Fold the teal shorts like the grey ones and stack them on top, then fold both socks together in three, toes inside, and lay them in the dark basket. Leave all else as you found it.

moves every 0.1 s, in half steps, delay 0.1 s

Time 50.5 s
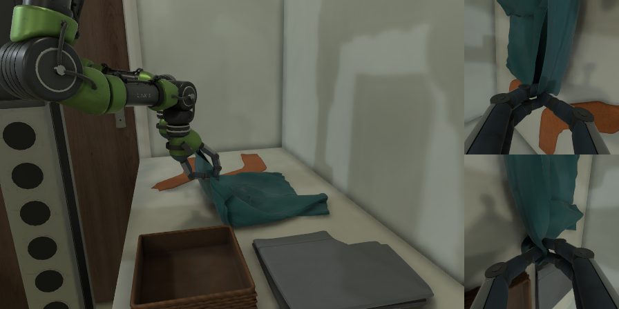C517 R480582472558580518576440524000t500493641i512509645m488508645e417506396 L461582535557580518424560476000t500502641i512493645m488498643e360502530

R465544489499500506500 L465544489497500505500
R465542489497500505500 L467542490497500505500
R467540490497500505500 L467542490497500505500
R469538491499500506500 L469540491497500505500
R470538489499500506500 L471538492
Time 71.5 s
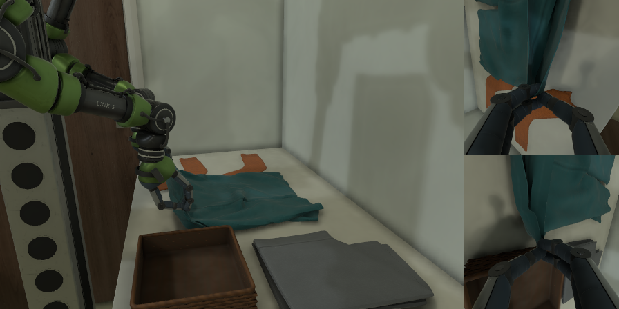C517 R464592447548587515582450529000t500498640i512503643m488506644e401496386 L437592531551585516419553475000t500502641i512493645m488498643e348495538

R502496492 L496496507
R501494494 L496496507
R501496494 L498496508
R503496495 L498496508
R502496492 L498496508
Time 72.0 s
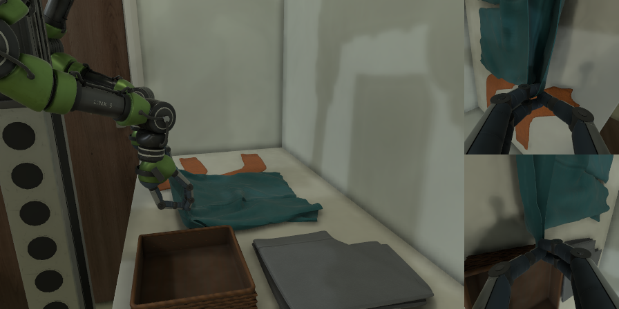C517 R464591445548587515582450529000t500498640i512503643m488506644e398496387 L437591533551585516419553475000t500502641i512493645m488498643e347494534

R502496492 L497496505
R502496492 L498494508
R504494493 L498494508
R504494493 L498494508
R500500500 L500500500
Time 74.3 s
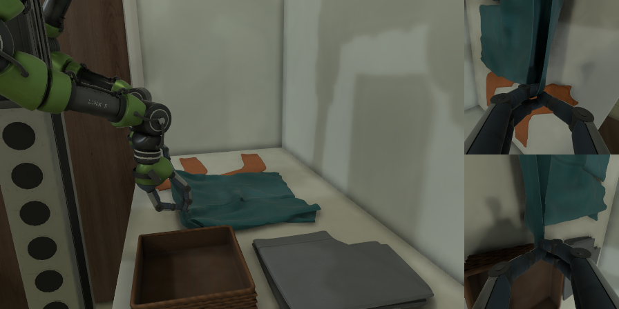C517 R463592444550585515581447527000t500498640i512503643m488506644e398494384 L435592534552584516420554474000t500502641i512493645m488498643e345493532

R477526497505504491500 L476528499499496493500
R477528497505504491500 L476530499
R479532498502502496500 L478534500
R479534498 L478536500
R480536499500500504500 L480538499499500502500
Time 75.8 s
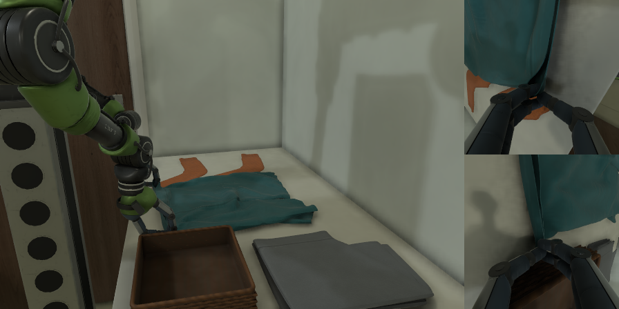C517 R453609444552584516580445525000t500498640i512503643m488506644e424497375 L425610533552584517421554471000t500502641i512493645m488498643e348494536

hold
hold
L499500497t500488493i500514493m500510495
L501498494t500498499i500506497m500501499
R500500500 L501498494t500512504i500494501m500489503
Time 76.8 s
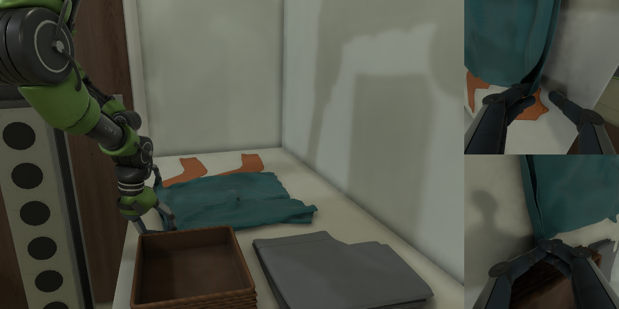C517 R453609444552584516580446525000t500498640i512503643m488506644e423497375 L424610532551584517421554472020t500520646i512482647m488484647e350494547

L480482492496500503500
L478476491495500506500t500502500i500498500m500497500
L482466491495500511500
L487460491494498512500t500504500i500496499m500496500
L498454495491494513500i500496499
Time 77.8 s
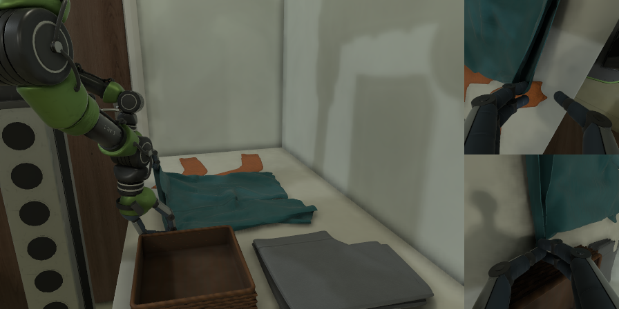C517 R453609444552584516580446525000t500498640i512503643m488506644e423497375 L423594529538592512418539459040t500529646i512471647m488473646e342491530

hold
hold
Li500500499
Li500501500
L495506497501500503500t500502500i500498500m500497500
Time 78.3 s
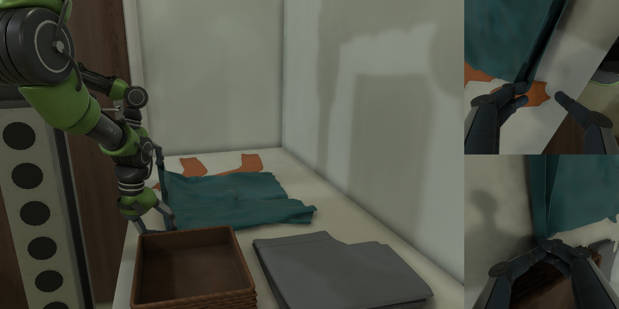C517 R453609444552584516580446525000t500498640i512503643m488506644e424497376 L425592530536593511419537455041t500529646i512471646m488472646e345492523

L485530486502506505500
L474554476502510510500t500506500i500493500m500494500
L467570472500512513500i500493500m500495500
L465570473499510515500t500505500m500495500
L466562474497508514500t500505500i500496500m500495500
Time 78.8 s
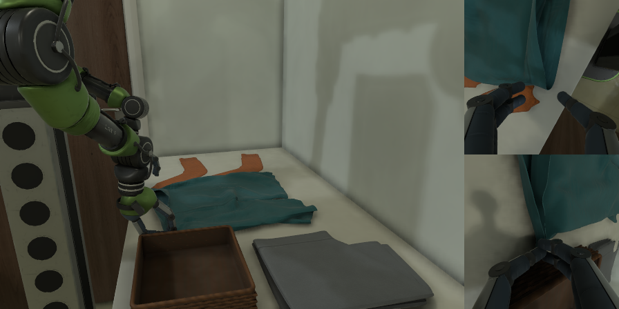C517 R453609444552584516580446525000t500498640i512503643m488506644e423497375 L420602526531595510414532460051t500534646i512465647m488467646e347494536

L469548473498506513500t500506500i500496500m500494500
L471532469497504510500
L472516467498502508500
L471500469
L472486472
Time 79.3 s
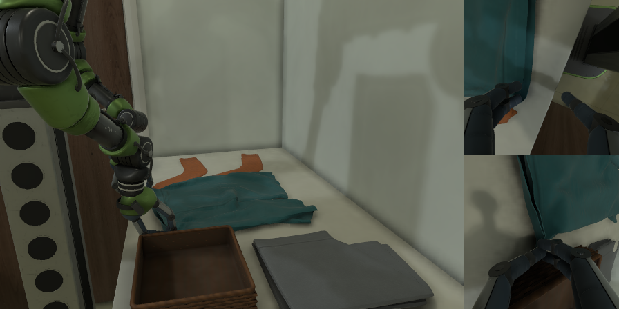C517 R453609444552584516580446525000t500498640i512503643m488506644e423497375 L413610519524597508411525463062t500540646i512461646m488461646e357497553

L476470476497498501500
L486456479497496501500
L498444483496490498500
L505442487497488496500
L505460491
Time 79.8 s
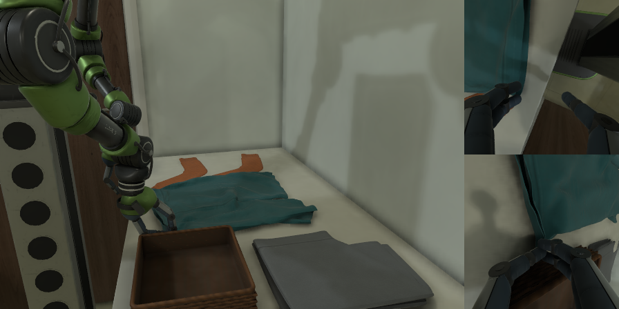C517 R453609444552584516580446525000t500498640i512503643m488506644e423497375 L410603515523597508411524460063t500540646i512461646m488461646e366495570

L502480496
hold
hold
hold
L506498501499496497500
L512494504497490496500i500501500
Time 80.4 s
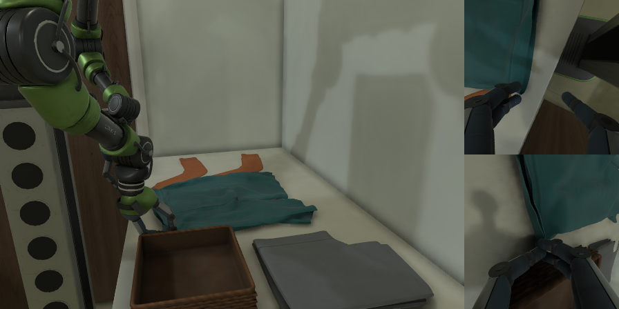C517 R453609444552584516580446525000t500498640i512503643m488506644e423497375 L410598514524597508413525457063t500540646i512461646m488461646e366493573

L518492505497486496500
L520490506497486496500t500499500m500501500
L522490505497486496500
L524488506496486495500
L526488507496484495500t500496500i500503500m500503500
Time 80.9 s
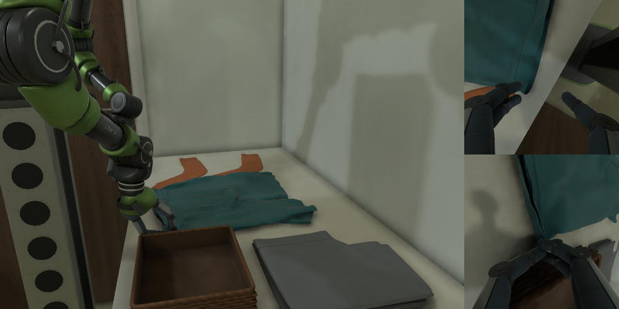C517 R453609444552584516580446525000t500498640i512503643m488506644e423497375 L414596515526596508418526449062t500540646i512461647m488461646e358492567

L527488509496482495500t500499500i500501500m500501500
L533488510496480495500t500496500i500503500m500503500
L537486512496478495500t500499500i500501500m500501500
L542484510494476495500t500500499
L544484511494474495500t500499500
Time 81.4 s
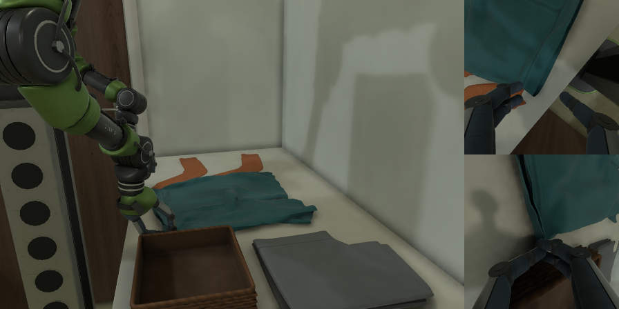C517 R453609444552584516580446525000t500498640i512503643m488506644e423497375 L420594517528596508427527437057t500537646i512463647m488463646e349492551

L550484512492474494500t500501500i500501500m500501500
L554482514493472492500t500499500
L559482517493470492500t500496500i500503500m500503500
L565482518493468492500t500498500i500502500m500502500
L571482519492466494500t500495500i500504500m500504500
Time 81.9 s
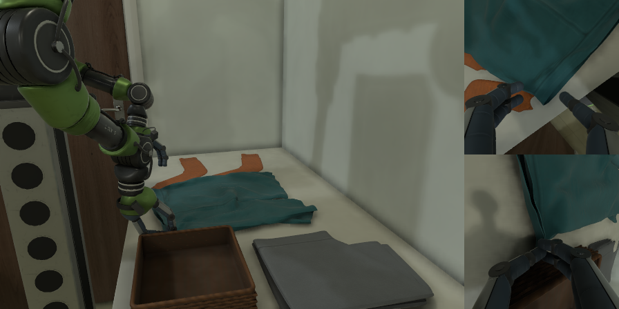C517 R453609444552584516580446525000t500498640i512503643m488506644e423497375 L431590519531595509444526422055t500536645i512464647m488464647e347494533

L576480519491466495500t500501500i500501500m500501500
L581480521490464497500t500501500
L589480523488462501500t500501500
L598482523488462501500
L604480524486462502500t500499500i500501500m500501500
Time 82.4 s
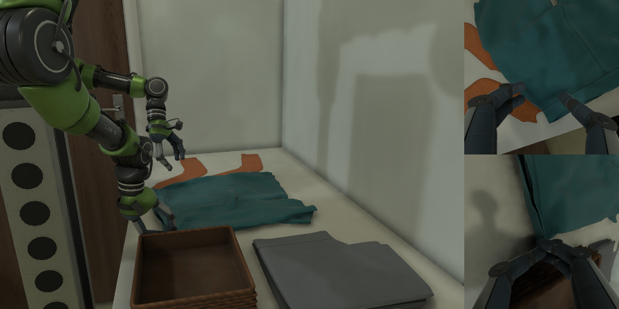C517 R453609444552584516580446525000t500498640i512503643m488506644e423497375 L448586524531594511468521408051t500535645i512466647m488466647e357500524

L609480524486462502500
L612480526486462502500
L612482526487462503500
L612484526488462501500
L611484525488462501500t500496499i500503499m500503499
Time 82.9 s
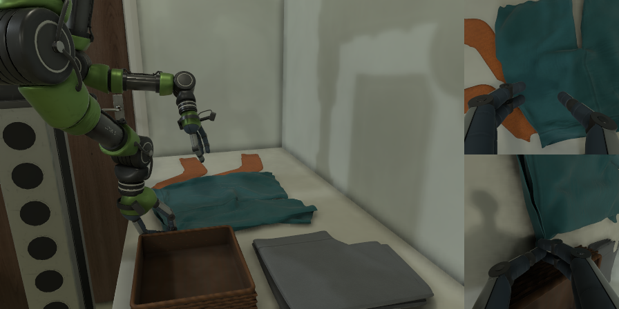C517 R453609444552584516580446525000t500498640i512503643m488506644e423497375 L473582529526596509496511401050t500534645i512467647m488467647e376508524

L609484524488464501500t500499500i500501500m500501500
L603486524489468503500t500496500i500504500m500503500
L598486523490470506500t500501500i500500501m500500501
L592488523491474509500t500496500i500503500m500503500
L590488522493476510500t500499500i500501500m500501500
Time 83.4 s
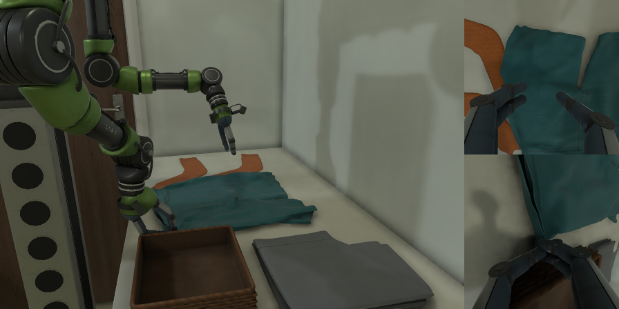C517 R453609444552584516580446525000t500498640i512503643m488506644e423497375 L496579534521597507522503403045t500531645i512470647m488469647e397512529

L584490521494478512500t500500501i500501500
L579490518495478511500t500499500i500501500m500501500
L572490517495480511500t500501500
L569492515495482509500t500499500
L562492514495484509500
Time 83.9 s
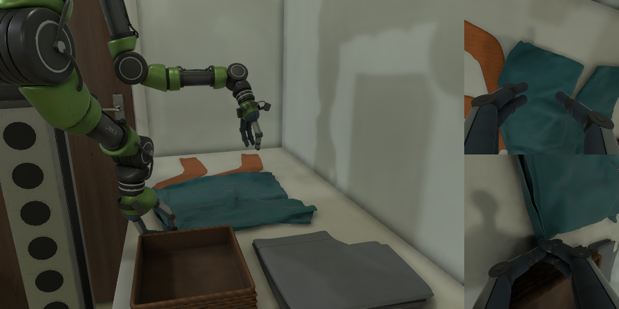C517 R453609444552584516580446525000t500498640i512503643m488506644e424497375 L515577539511599505539500408042t500530645i512471647m488471647e418510533

L558494514496486507500t500499500i500501500
L552494513496486507500
L550494512496486507500t500499500m500501500
L546494510496488507500
L544494511497490505500
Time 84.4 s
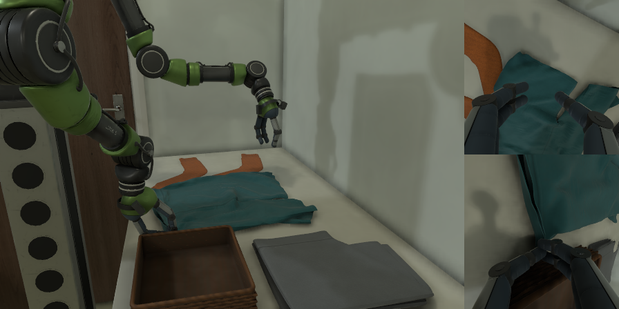C517 R453609444552584516580446525000t500498640i512503643m488506644e424497375 L528576542504600503550500413041t500529645i512472647m488471647e434506537

L540496509495490504500
L536496509496490503500
L524496506
L512496504499496502500
hold
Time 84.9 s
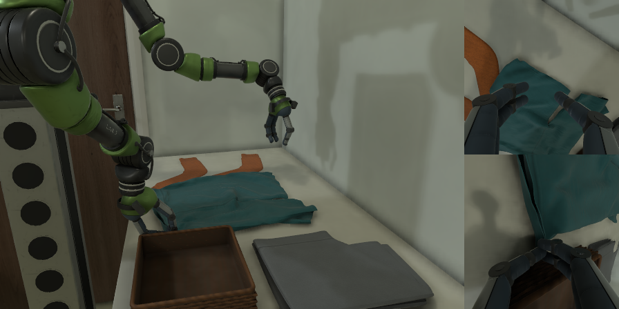C517 R453609444552584516580446525000t500498640i512503643m488506644e424497375 L537575544500600500556500417040t500529645i512472647m488472647e445501539

L497498501
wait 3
L497498501
hold
hold
L497498501
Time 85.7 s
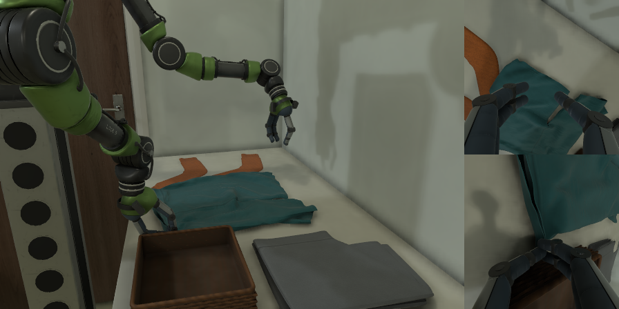C517 R453609444552584516580446525000t500498640i512503643m488506644e424497375 L537575544499600500557500418040t500529645i512472647m488472647e445500540

R499500502 B500500499
R500500504 B500499497
R501500507500498500500 B499499495
R502500510 B499499493
R502500510500496500500 B499499491
R503498515501494498500 B499498489
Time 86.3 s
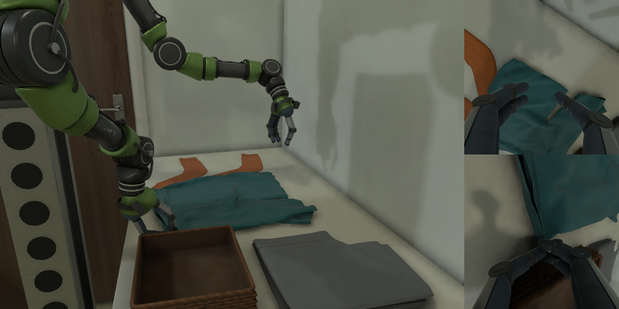C517 R453610444552584515580446524000t500498640i512503643m488506644e421498376 L538575542499600500555500417040t500529645i512472647m488472647e446500539

R506498519500494500500 B498497488
R507500522500494500500 B498497486
R507500522500492500500 B498497484
R509500522500492500500 B497497482
R510500525500490500500 B497496481
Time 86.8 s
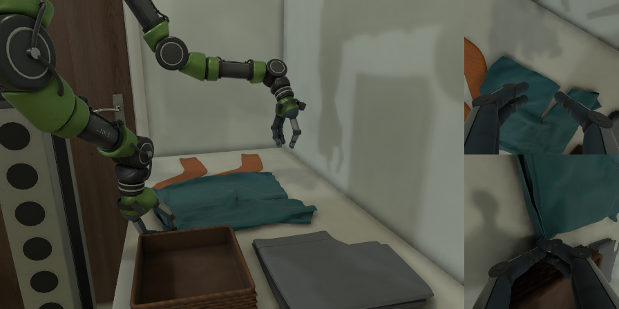C517 R453610444552584516580446524000t500498640i512503643m488506644e415499376 L541575532499600500551500414040t500529645i512472647m488472647e449500535

R510500528500490500500 B497496480
R510498530501490498500 B497496479
R511498531500490500500 B497496477
R512498533500490500500 B497496476
R513500536500490500500 B497495476
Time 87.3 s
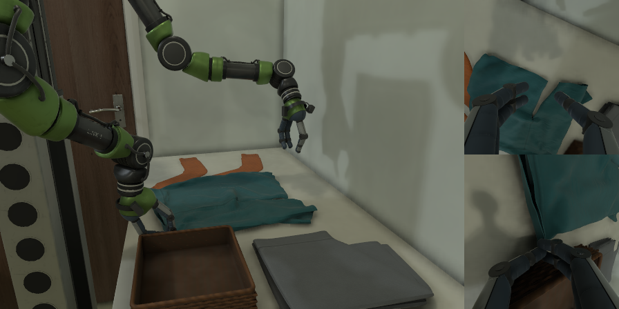C517 R453609443552584516580446524000t500498640i512503643m488506644e407501377 L545575518500600500544500410040t500529645i512472647m488472647e452500528

R513500536500488500500 B497495476
R513500536500488500500 B497495476
R512500533500488500500 B496496476
R513500536500488500500 B496496475
R511498535500488500500 B497495475
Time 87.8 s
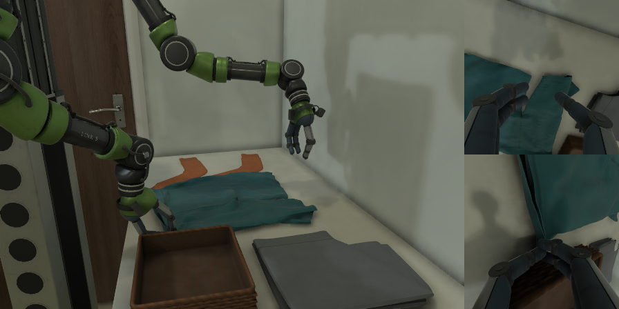C517 R453610443552584516581446524000t500498640i512503643m488506644e400504379 L547575502499600500536500407040t500529645i512472647m488472647e456500521

R511498535500488500500 B497495476
R514498534500488500500 B497495477
R513500531500490500500 B497496477
R513500531500490500500 B497496478
R510500530500490500500 B497496479
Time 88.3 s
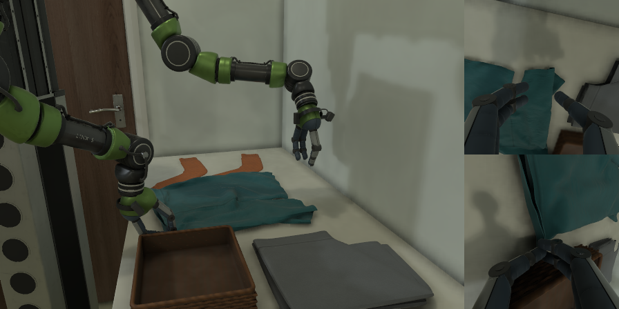C517 R453609443552584516581446524000t500498640i512503643m488506644e395506381 L549575486500600500527500404040t500529645i512472647m488472647e460500512

R510498530500490500500 B497496481
R509498527500492500500 B497497482
R508500524500492500500 B498497483
R509500522500492500500 B498497485
R508500520 B498497487
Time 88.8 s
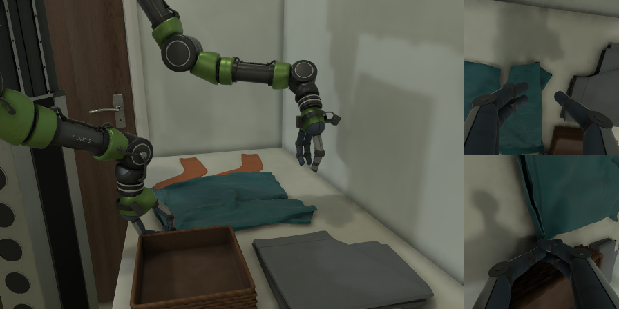C517 R453609443552584516581446524000t500498640i512503643m488506644e391508382 L548575475500600500521500402040t500529645i512472647m488472647e461500506

R507500517500494500500 B498498488
R503500515 B499498490
R503498513500496500500 B499499492
R502498510 B499499494
R502500505500498500500 B500500496
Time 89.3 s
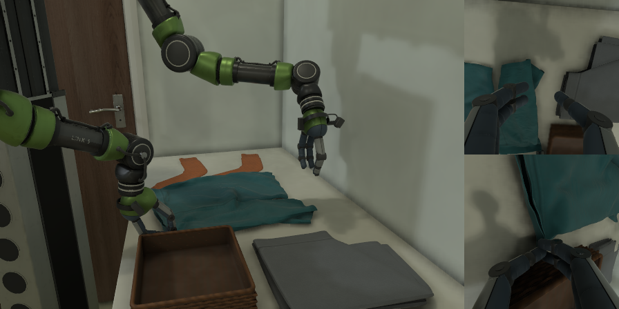C517 R453609444552584516581446524000t500498640i512503643m488506644e389509384 L548575467500600500517500401040t500529645i512472647m488472647e462500502

R500500504
hold
hold
hold
hold
hold
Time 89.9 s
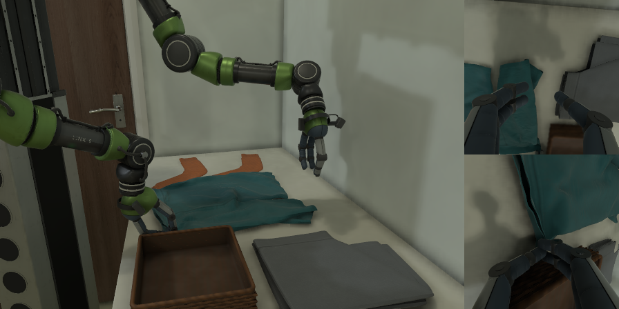C517 R453610444552584516581446524000t500498640i512503643m488506644e389509384 L548575466500600500516500401040t500529645i512472647m488472647e463500501

L497502501
R499498502e496508498 L497508501e503508499
Re494516495 L500516500e503518499
Re489524490 L500524500e503528499
Re489530487 L498530499e503534499
